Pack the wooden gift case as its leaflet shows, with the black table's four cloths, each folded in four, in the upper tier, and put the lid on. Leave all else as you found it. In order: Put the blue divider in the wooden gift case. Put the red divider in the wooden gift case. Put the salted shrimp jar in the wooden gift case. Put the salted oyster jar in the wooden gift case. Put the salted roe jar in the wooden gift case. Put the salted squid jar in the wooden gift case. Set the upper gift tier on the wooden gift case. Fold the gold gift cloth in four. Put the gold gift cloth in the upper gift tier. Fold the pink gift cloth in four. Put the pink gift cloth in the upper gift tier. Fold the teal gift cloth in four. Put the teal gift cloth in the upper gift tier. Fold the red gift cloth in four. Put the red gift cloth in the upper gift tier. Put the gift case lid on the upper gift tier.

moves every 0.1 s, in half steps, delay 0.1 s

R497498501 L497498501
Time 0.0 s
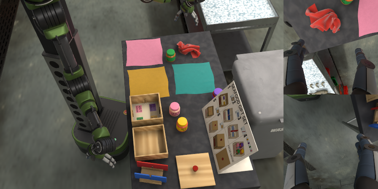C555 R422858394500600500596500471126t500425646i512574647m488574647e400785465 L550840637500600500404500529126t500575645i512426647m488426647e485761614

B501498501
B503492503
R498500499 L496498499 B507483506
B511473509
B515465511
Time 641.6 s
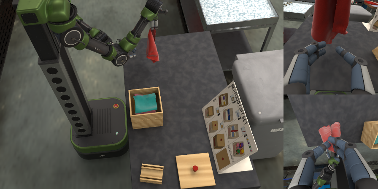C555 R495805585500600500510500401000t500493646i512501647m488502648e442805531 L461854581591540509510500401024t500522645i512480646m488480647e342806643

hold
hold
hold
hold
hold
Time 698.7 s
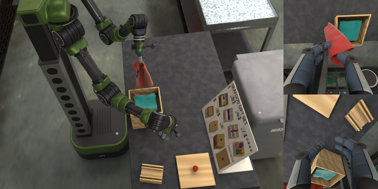C555 R511843421500600500423500436021t500480646i512518646m488518647e434808466 L477803516501600500498500400000t500505647i512493648m488494648e427805575

R496496441498514499500 L499444480501490485500
R497496433498516499500 L501448468500490489500
R497496428500516500500 L503464452500492494500
R497496428500516500500 L505478440501494498500
R497498428501516498500 L507490430500496500500
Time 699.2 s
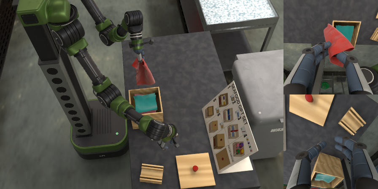C555 R510843408500600500417500444021t500480646i512518646m488518647e436804460 L477793509508600500504500400000t500505647i512493648m488494648e429801569

R496498430498516499500 L508494426499496502500
R497496433498516499500 L509496424
R497496439498514499500 L507496424499498502500
R496496454498512499500 L507498424499498502500
R497496469 L507498424499498504500
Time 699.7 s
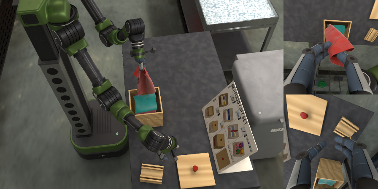C555 R510843393500600500411500454021t500480646i512518646m488518647e438797451 L479793493507600501507501400000t500505647i512493648m488494648e431794560

R497498484500504500500 L509498424499496504500
R498496495 L509498424
L507498424497498503500
L509500424497498503500
L507500424497498503500
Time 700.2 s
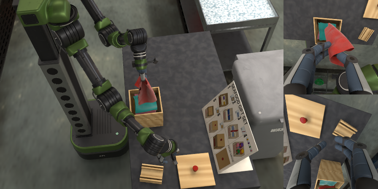C555 R510843390500600500410500456021t500480646i512518646m488518647e439795449 L481793476504600501509501400000t500505647i512493648m488494648e432785551

L509500424499498504500
L509500424
L508500426497498503500
L505506436497498501500
L504512448497498501500
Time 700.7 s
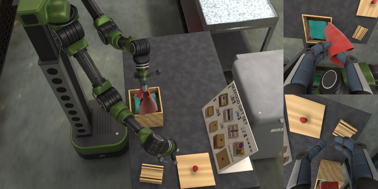C555 R510843390500600500410500456021t500480646i512518646m488518647e439795449 L483793461501600501510501400000t500505647i512493648m488494648e434772542

L502524467
L501532481
L496538492
L496536499
L496528500
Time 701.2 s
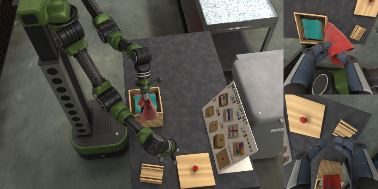C555 R510843390500600500410500456021t500480646i512518646m488518647e439795449 L484799453500600501511501401000t500505647i512493648m488494648e434766539

L497520501
hold
hold
L497500503
hold
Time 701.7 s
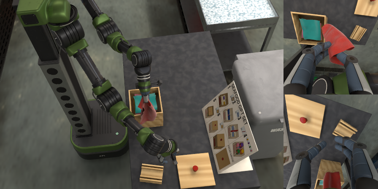C555 R510843390500600500410500456021t500480646i512518646m488518647e439795449 L484803452500600500511500401000t500505647i512493648m488494648e434768539

hold
hold
hold
R496496500 L496496505
hold
hold
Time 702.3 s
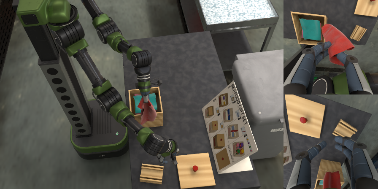C555 R510843390500600500410500456021t500480646i512518646m488518647e439795449 L484803452500600500511500401000t500505647i512493648m488494648e434768539

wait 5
R497498501
hold
hold
L496494500497500501500
L496492499496500500500
L498484495492500499500
L499480491490500498500
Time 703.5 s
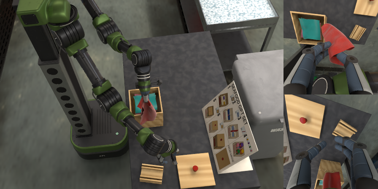C555 R510843390500600500410500456021t500480646i512518646m488518647e439795449 L484802452500600499511499401000t500505647i512493648m488494648e434768540

L499474485488500498500
L499476480485500499500
L500484477485500499500
L500496477486500497500
L501508481490500498500
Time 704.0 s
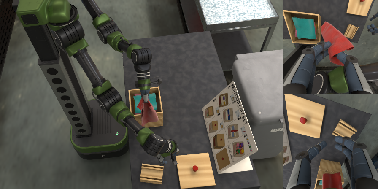C555 R510843390500600500410500456021t500480646i512518646m488518647e439795449 L484798447500599490511490401000t500505647i512493648m488494648e434768540

L499516487492500499500
L497522497
L497526503498500499500
L495522507
L495516507
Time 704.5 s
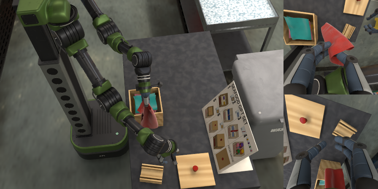C555 R510843390500600500410500456021t500480646i512518646m488518647e439795449 L484802445501599485511485402000t500505647i512493648m488494648e434770540

hold
hold
hold
hold
L497498503503500499500
